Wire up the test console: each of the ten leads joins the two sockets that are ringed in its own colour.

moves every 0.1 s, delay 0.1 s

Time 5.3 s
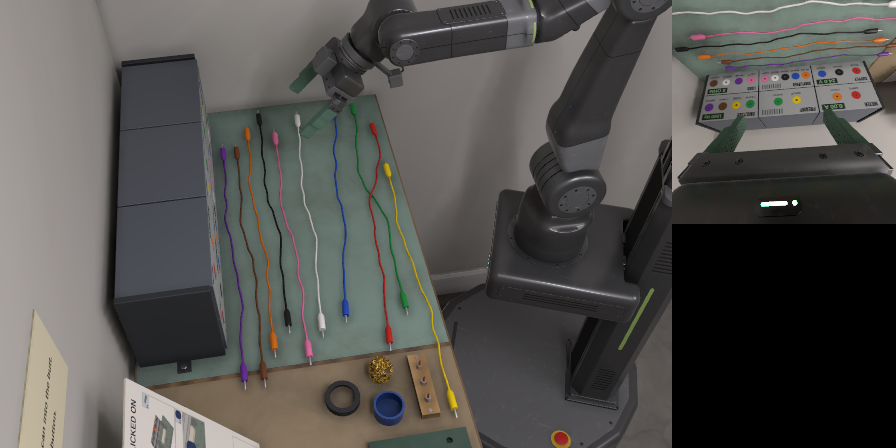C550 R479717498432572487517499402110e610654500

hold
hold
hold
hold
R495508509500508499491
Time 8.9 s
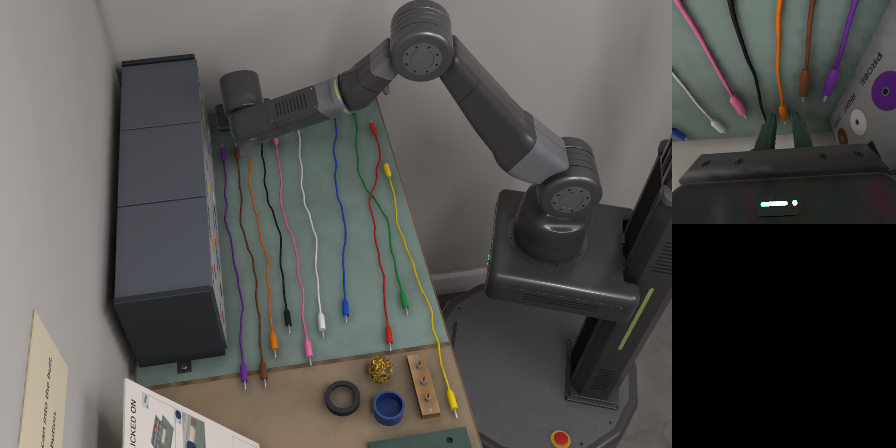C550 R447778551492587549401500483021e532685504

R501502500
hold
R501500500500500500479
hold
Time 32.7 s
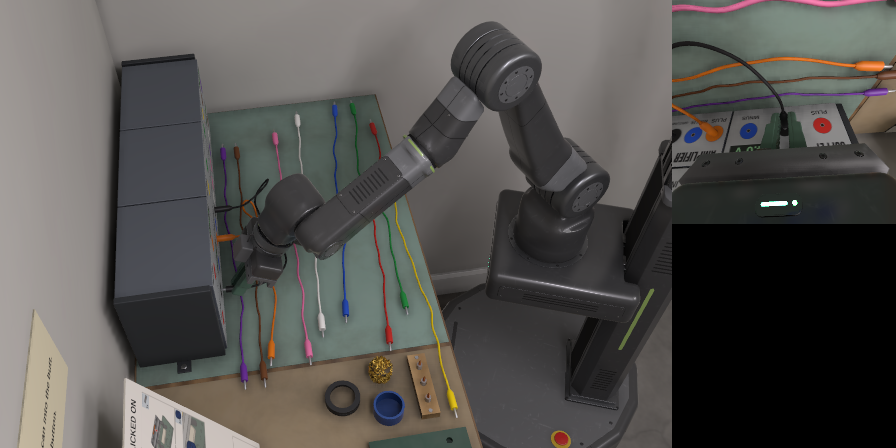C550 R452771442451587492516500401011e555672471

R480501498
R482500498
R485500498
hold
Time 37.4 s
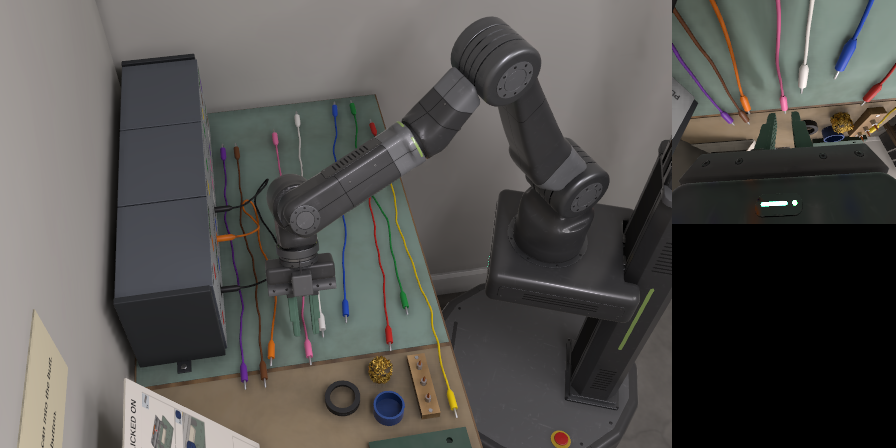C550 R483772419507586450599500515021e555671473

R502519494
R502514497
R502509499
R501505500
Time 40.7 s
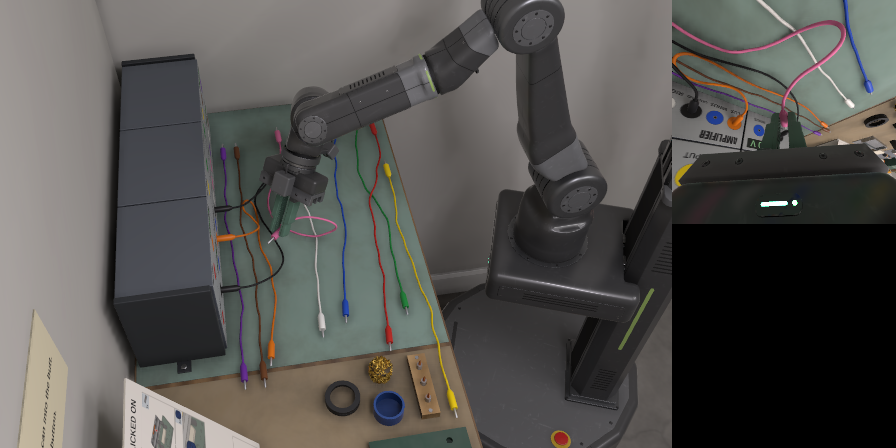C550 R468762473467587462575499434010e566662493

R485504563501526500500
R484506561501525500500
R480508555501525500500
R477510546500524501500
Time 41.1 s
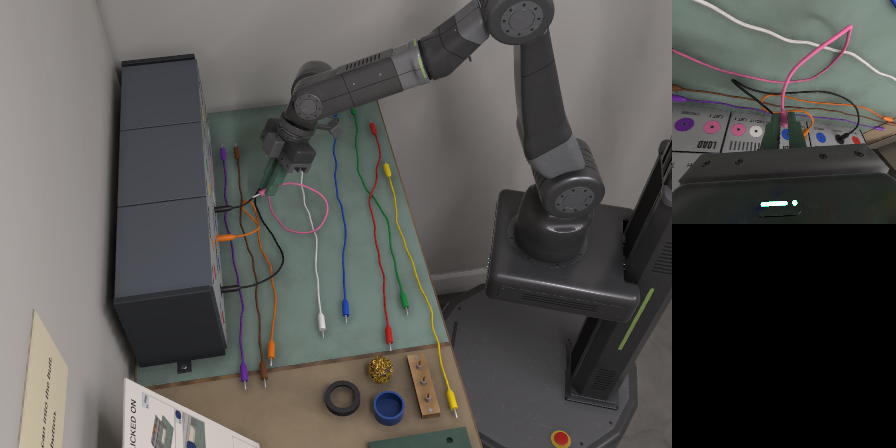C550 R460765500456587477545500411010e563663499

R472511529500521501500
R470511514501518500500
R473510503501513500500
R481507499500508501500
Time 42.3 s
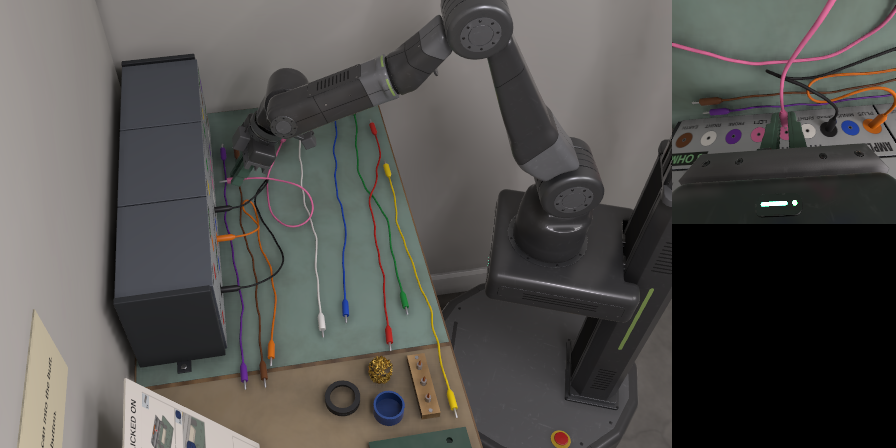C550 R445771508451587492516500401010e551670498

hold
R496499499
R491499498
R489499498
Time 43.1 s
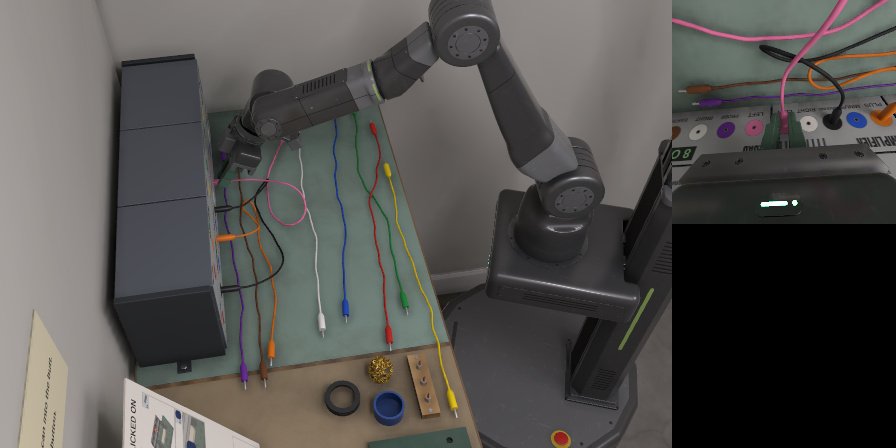C550 R438771506452587492516500401011e546673498

R487501498
hold
hold
hold
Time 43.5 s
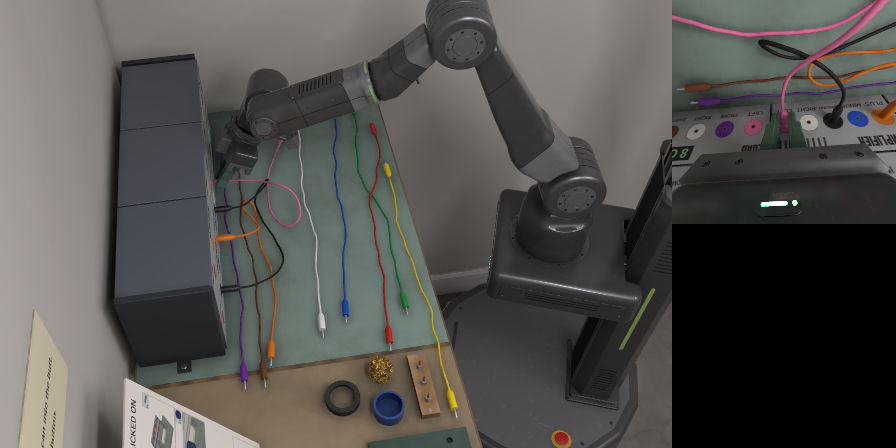C550 R438771506453588492516500401010e544674497

hold
hold
hold
R494500499
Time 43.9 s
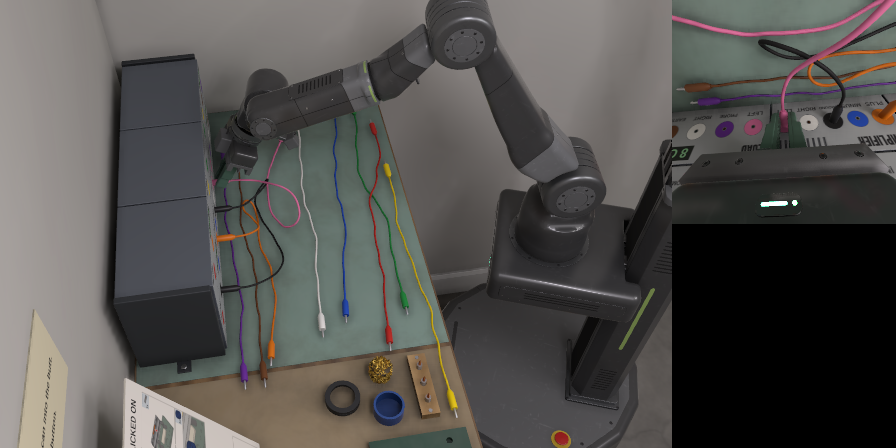C550 R438771506454588492516500401010e544674497

R499499500500500504511
R500498500
hold
R500498499
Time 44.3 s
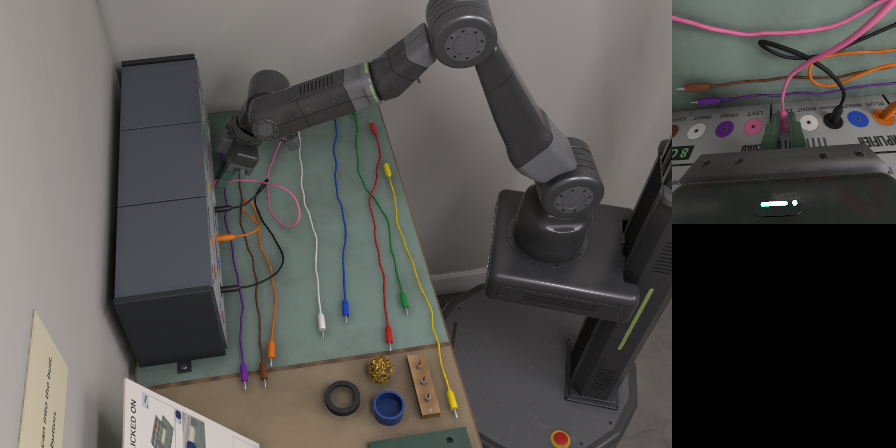C550 R437770506451587493516500401021e546673497

hold
hold
hold
hold
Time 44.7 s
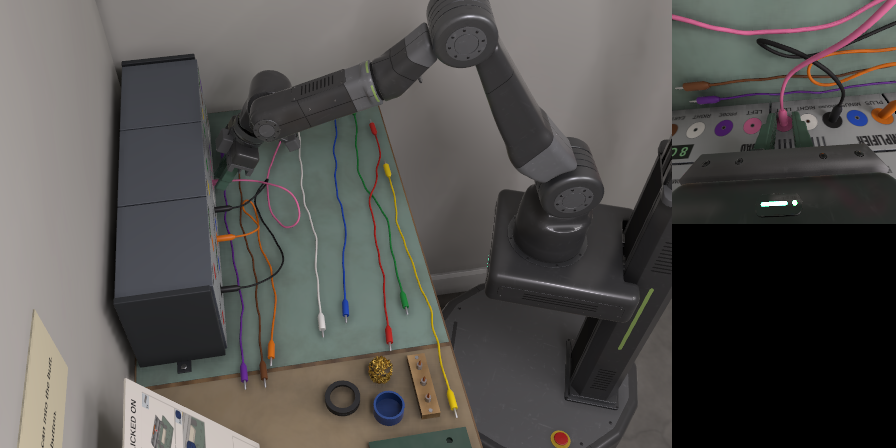C550 R438770506451587492516500401021e546673497

hold
R511486503500502500500
R522474506500505500500
R527470512500513500500
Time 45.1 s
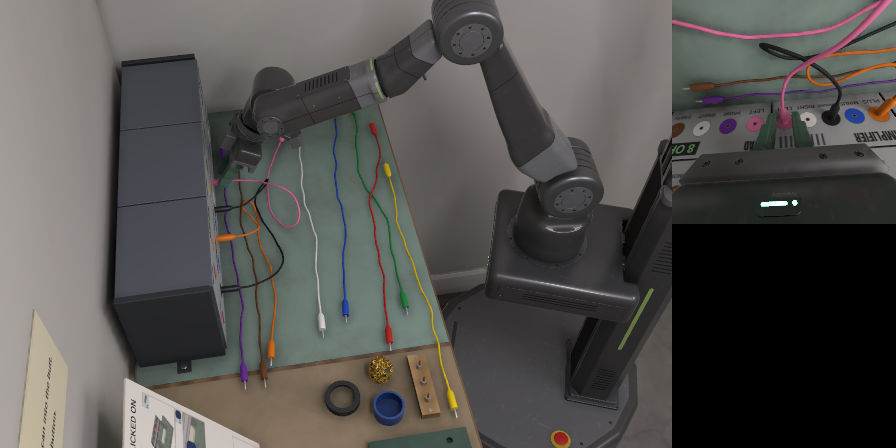C550 R441767507451587493514500401021e548672497

R525478518500521500500
R519488521500525500500
R514496522500527500500
R511501523500528500500
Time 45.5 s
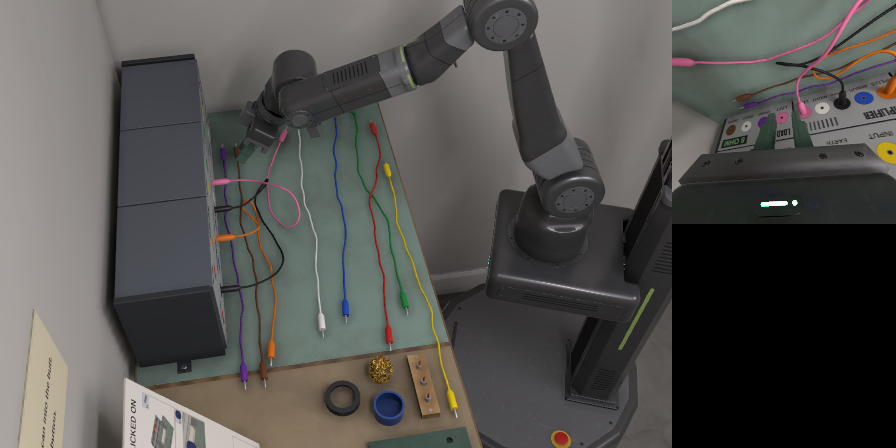C550 R450759515451587509482500402021e559665497

R510503523500527500500
R510504522500527500500
R510504522500528500500
R510504522500528500500
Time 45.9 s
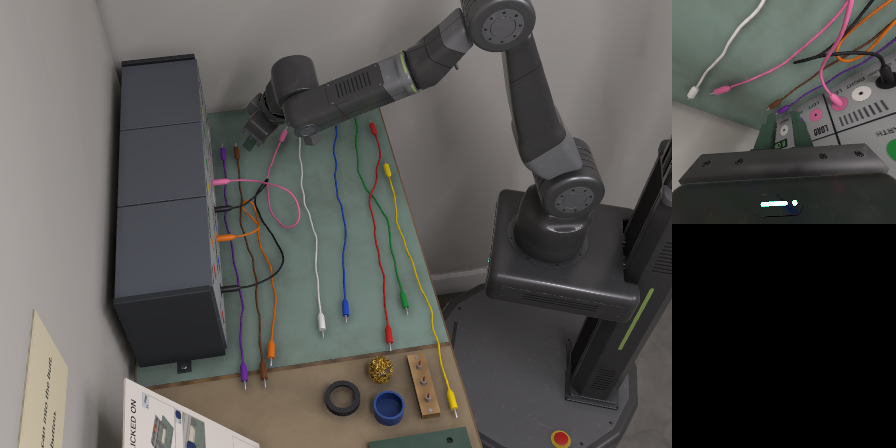C550 R454760525459587528444500417021e559666497

R510503522500528500500
R511504522500528500500
R512507522501527500500
R513510523501527500500
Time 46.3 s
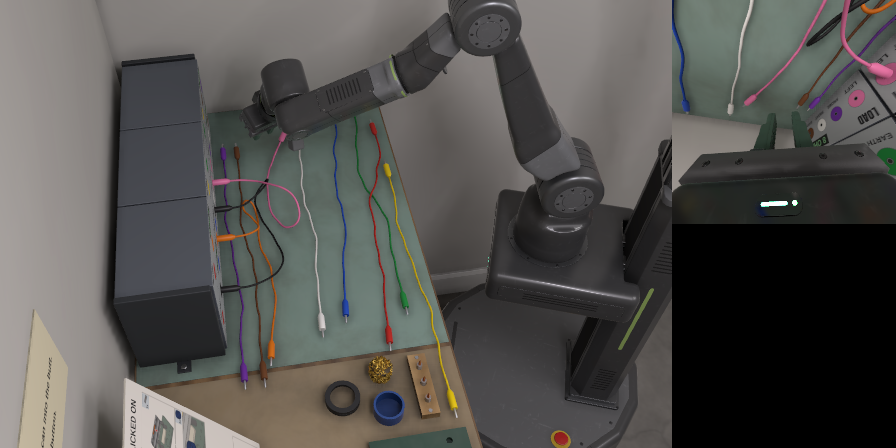C550 R458763534474587542415500447021e554668498

R513514523500526500500
R511515520500522501500
R509514516500516500500
R505508509500508500500
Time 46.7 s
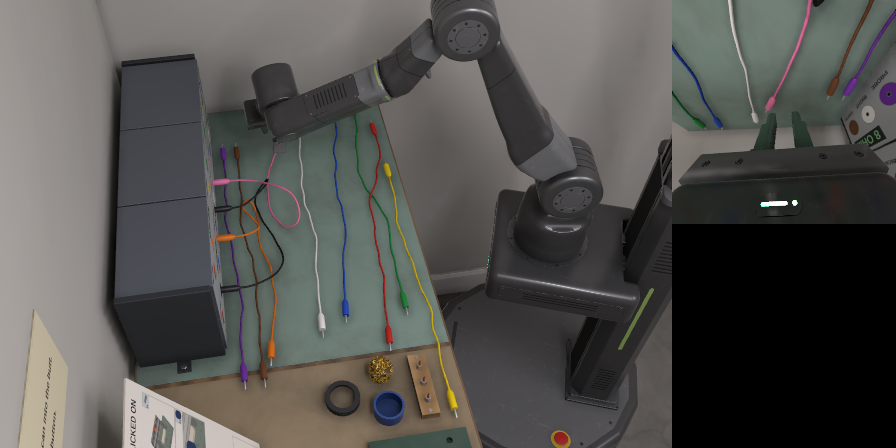C550 R463769543490587549402500480021e547672500

hold
hold
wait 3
R501499499
hold
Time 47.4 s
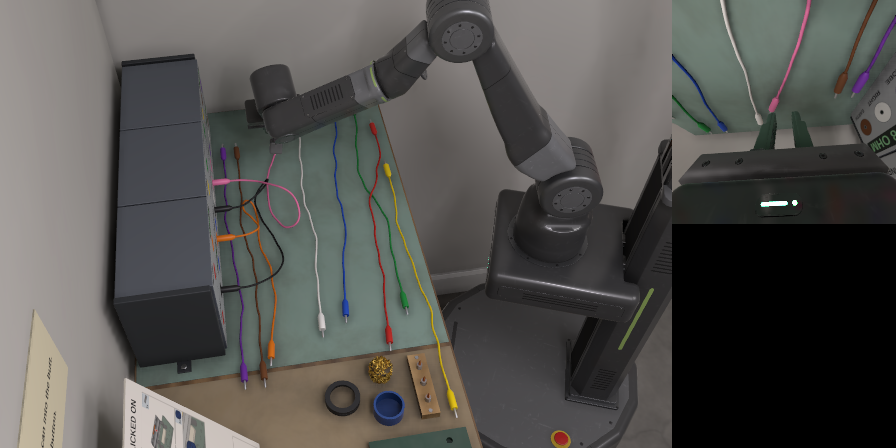C550 R463770545492587549401500484021e546673501

hold
hold
R507506506500512500504
R512513511500522500500
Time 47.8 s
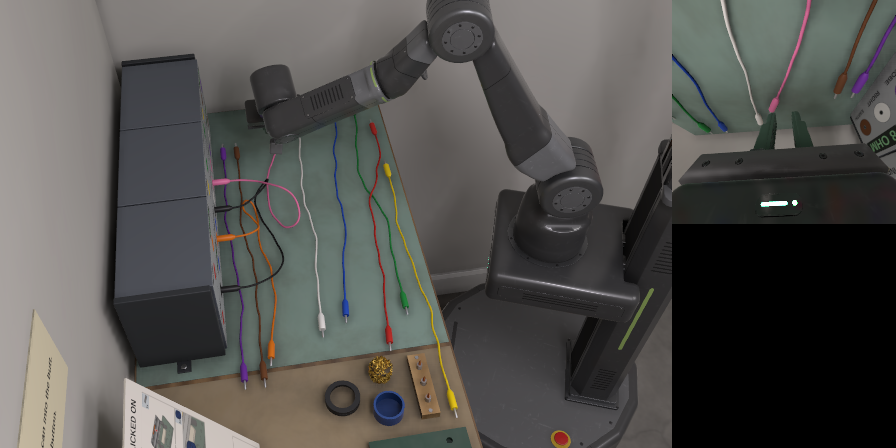C550 R464770545493587549401500486021e546673501

R509521511500517500500
R505522509500507500500
R502516505
R501507502500500500475
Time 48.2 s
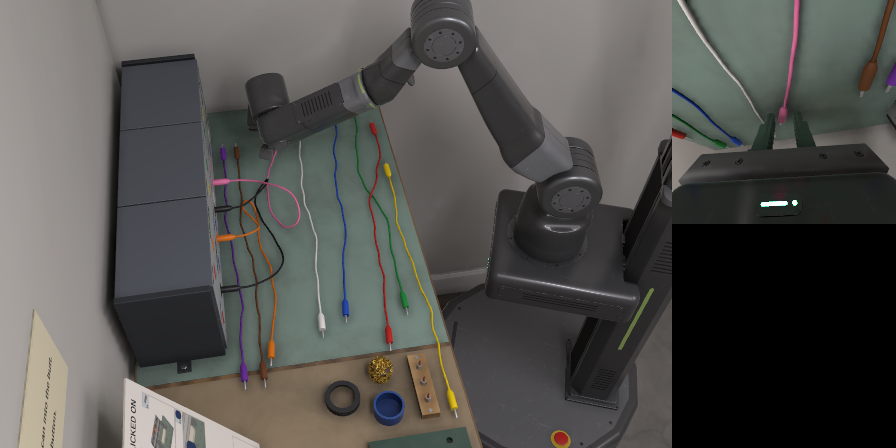C550 R467779549504587550400500507025e540678503

hold
hold
hold
hold
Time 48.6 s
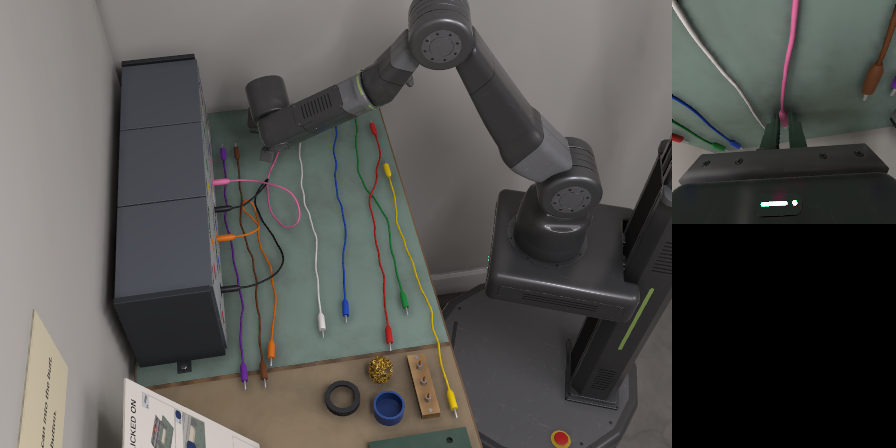C550 R466780550504587550400500506011e539679503

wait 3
R500487495500496500500
R499474490500491500500
R498468485500484500500
R495472483500477500500
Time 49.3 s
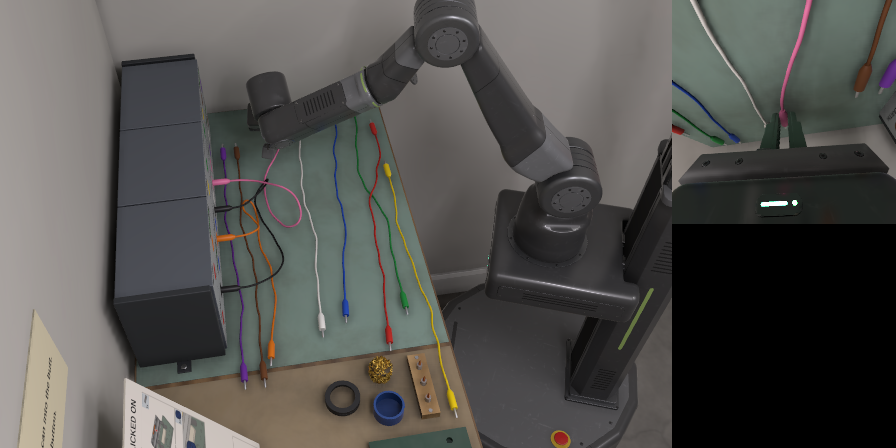C550 R466775547500587550400500500011e542676502

R493481484500473500500
R493490485500471500500
R493496485500471501500
R494497485499472501500
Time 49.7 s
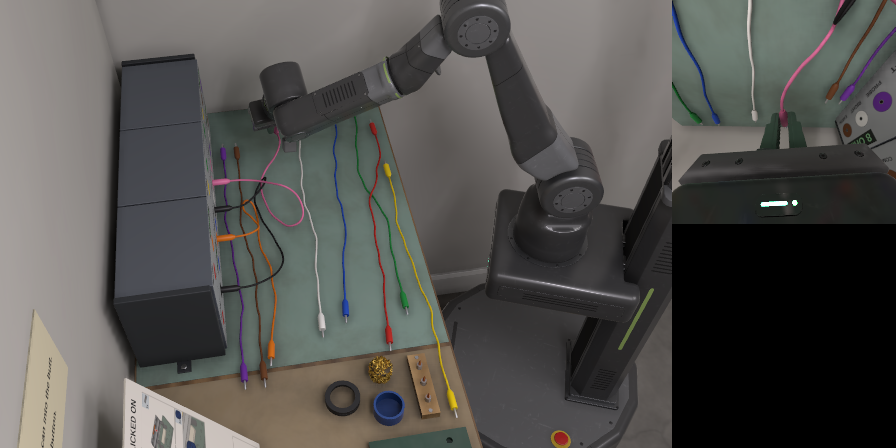C550 R463767540482587547407501462011e552669500

R494498485499472500500
R494498485500471500500
R495499485500471500500
R495498485500472500500
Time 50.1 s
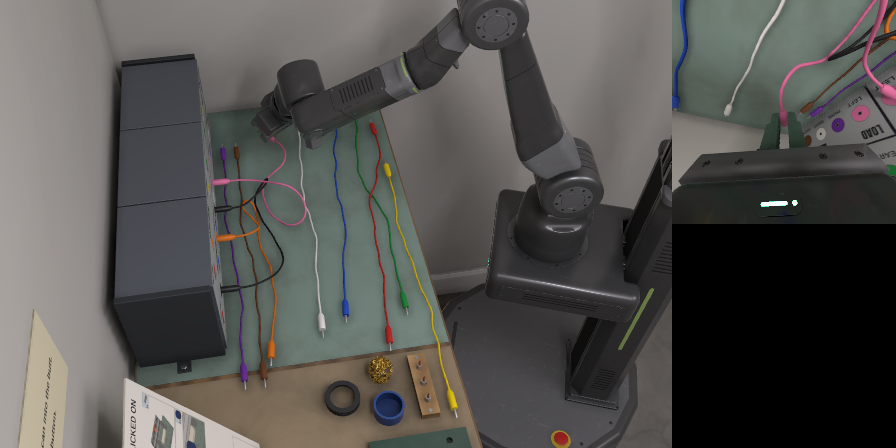C550 R460766534464587534432500427011e558666500

R495499484500472500500
R493500484500471500500
R490500484500471500500
R486502485500472500500
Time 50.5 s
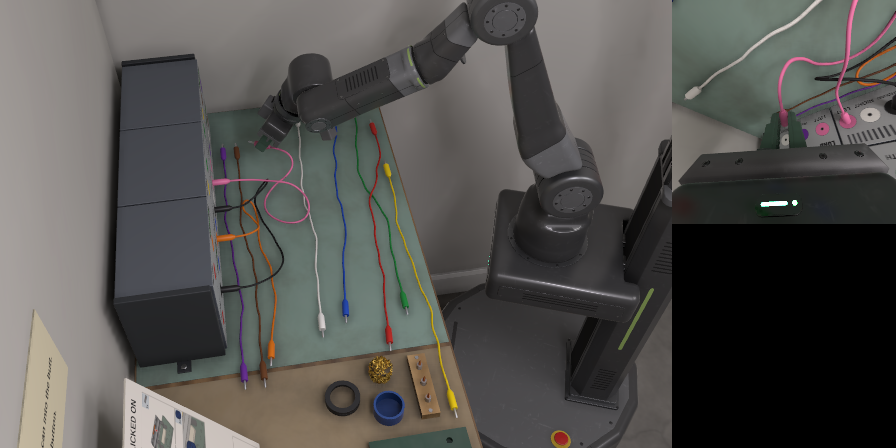C550 R457766527453587516469500405011e560665501

R479506486500474500500
R473510489500477500500
R475509492500484500500
R482506495500490500500
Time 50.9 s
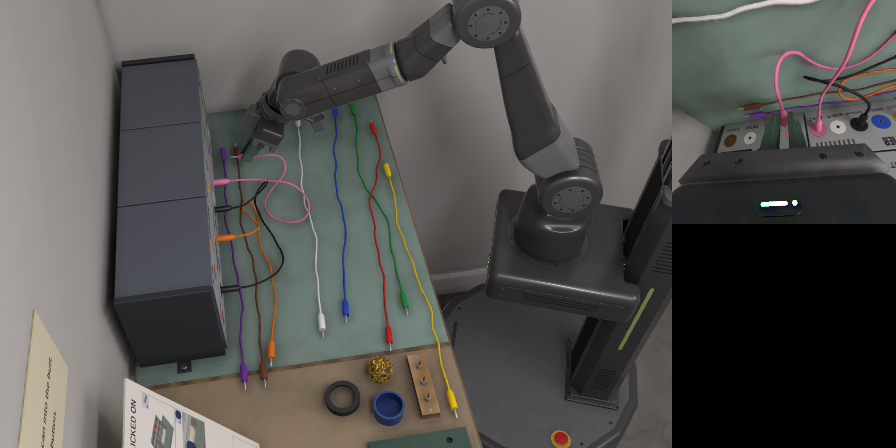C550 R448769521450587497507500400011e553668502

R492502498500495500500
R498500500
hold
hold
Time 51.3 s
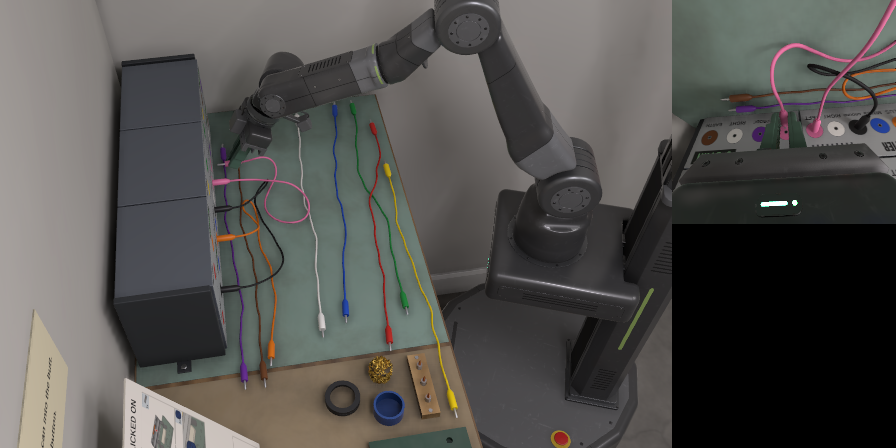C550 R443771520451587492516500401011e549671503

R497499499
R492499499
R489499498
R487499498
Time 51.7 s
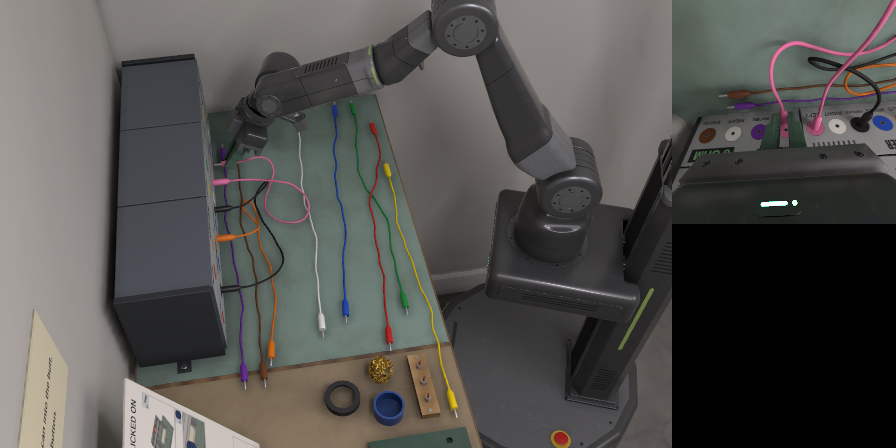C550 R440770519451587492516500401011e547672503

R483500497
R479501497
R483501497
hold
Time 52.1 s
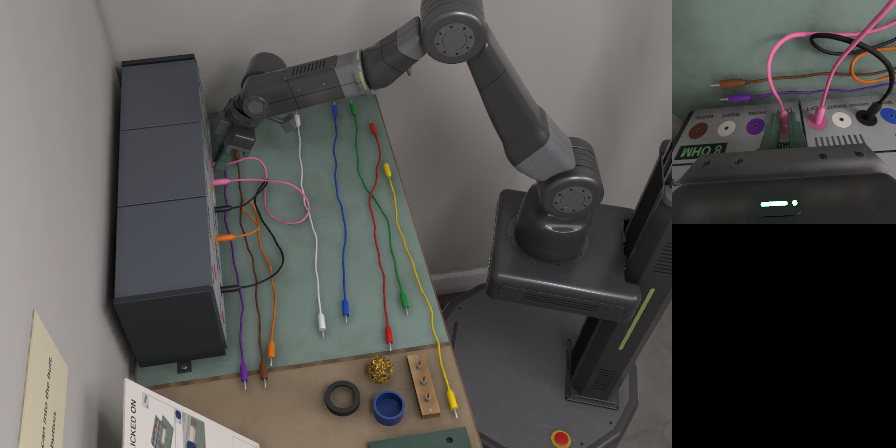C550 R436771518453588492516500401011e543675503

R489501499
hold
R490501499
R495500499
R500499500500500504510
R501499500
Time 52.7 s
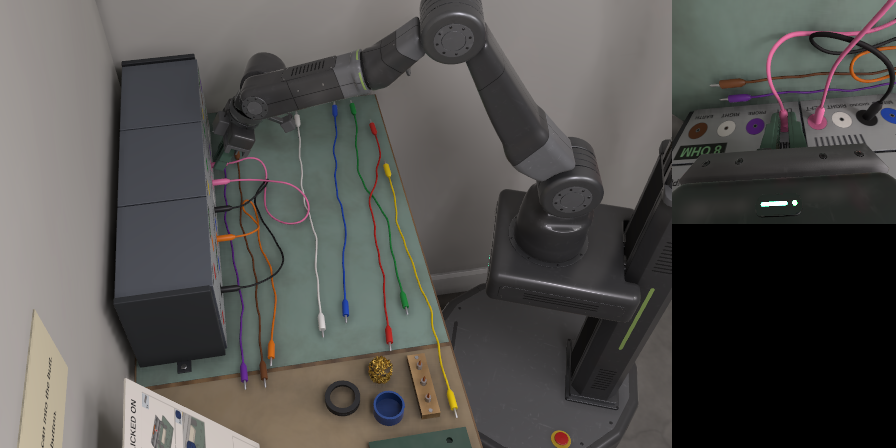C550 R436771518453588493516500401011e542676503

hold
hold
hold
hold
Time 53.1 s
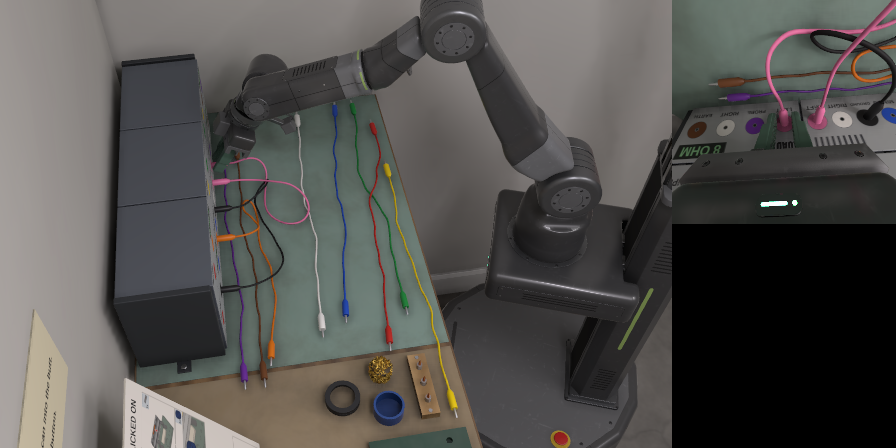C550 R435771518451587492516500401021e543675503

hold
hold
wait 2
R512486501500498500500
R523474500500495500500
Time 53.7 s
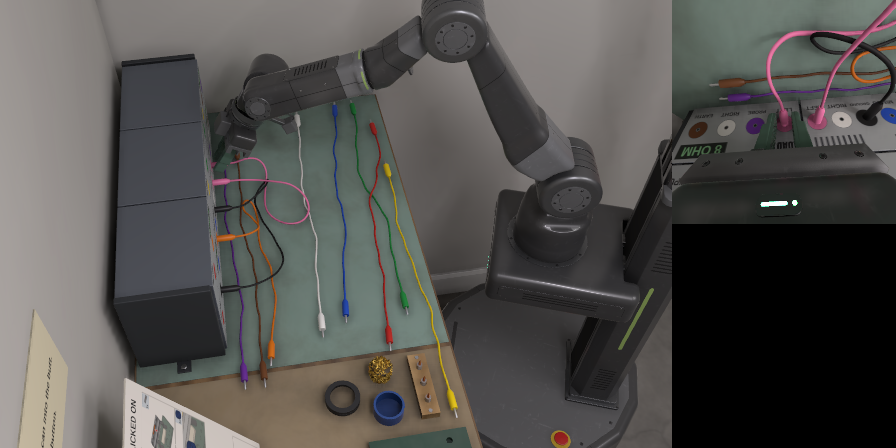C550 R436771518451587492516500401021e544675503

R532470486500488500500
R536477469500481500500
R534487455500476500500
R531496448499473499500
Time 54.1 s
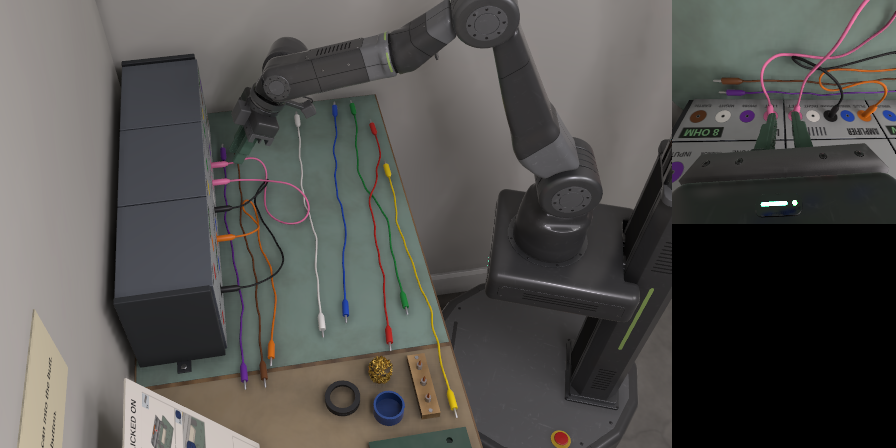C550 R448760512452587484533501405021e557667502

R528502445499472499500
R527503444500472500500
R527504444500473500500
R528504444499473500500
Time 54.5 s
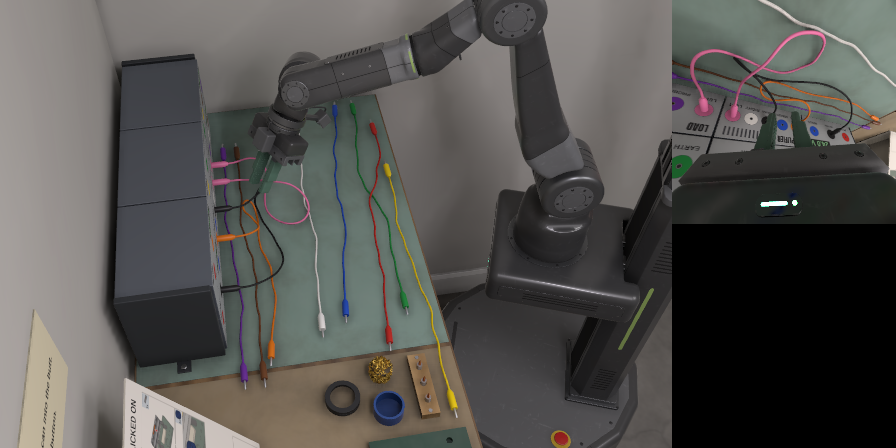C550 R461760489463587467567500426021e563663498

R528504444499472499500
R528505445500472499500
R528506444500473500500
R529508444499474500500
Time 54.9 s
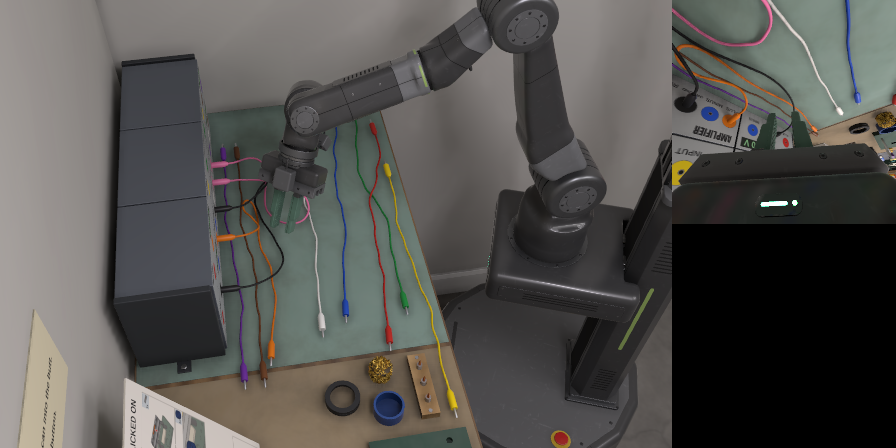C550 R472762465480587455591500459021e565663492

R529511446499476500500
R527514449500479500500
R522514459500484500500
R516511471499489500500
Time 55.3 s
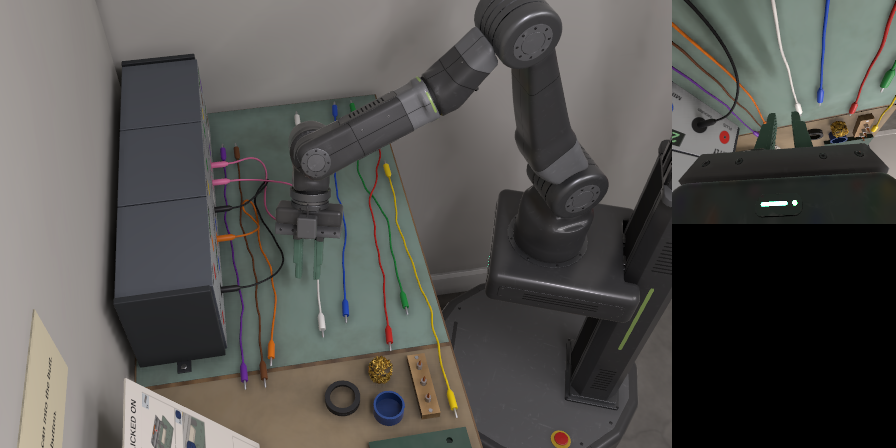C550 R486768439498587451600500497021e563665482

R508505486499495500500
R503501496
R501499501500500500500
R501499501
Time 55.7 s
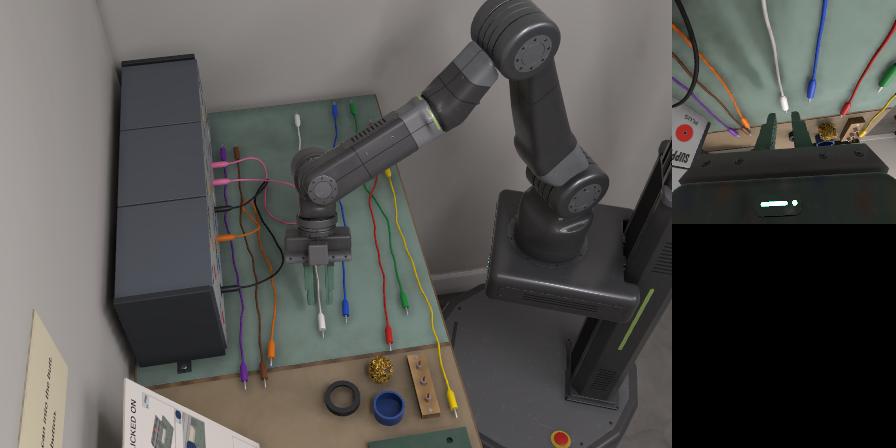C550 R489770433502587450600500504021e563665480

R501501500
R501509496500498500500
R501517493500496500500
R501519492500495500500
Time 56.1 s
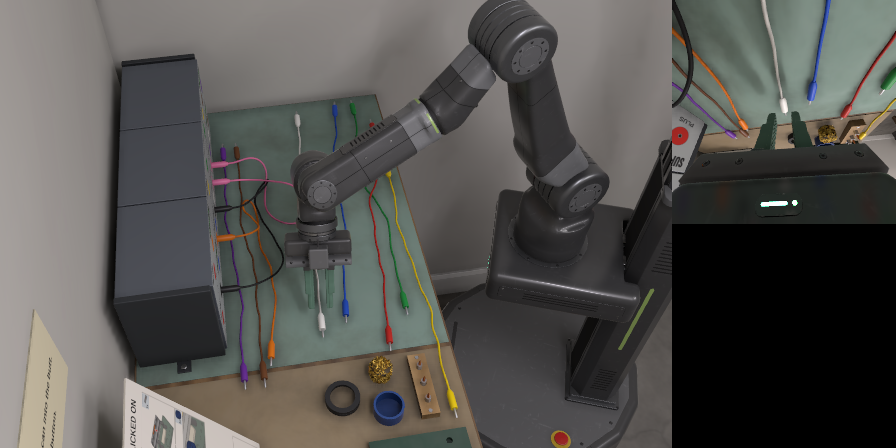C550 R489773432503587450600500506021e561666480

R501517494500496500500
R501512497
R502507500
R502502501
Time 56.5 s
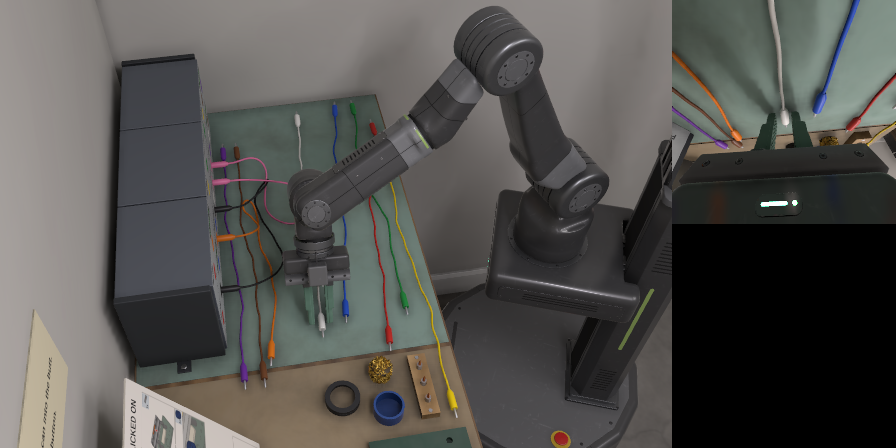C550 R489780430506587451599500511021e557669477

hold
hold
R501499501500500500479
hold
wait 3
